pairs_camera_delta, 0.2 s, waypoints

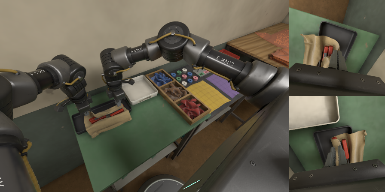R -146 39 716, -4 68 74, 57 62 -54, 10. L -292 84 651, -11 61 78, -57 -68 46, 2. Base. Camera 615, 5 -67 -74

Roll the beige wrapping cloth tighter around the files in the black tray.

R: position x=+0 y=+4 z=+6 rotation rx=+0.1 ry=+0.0 rz=+0.0 grip=+1 | L: position x=+11 y=+8 z=+6 rotation rx=+2.5 ry=-1.1 rz=+1.1 grip=+3
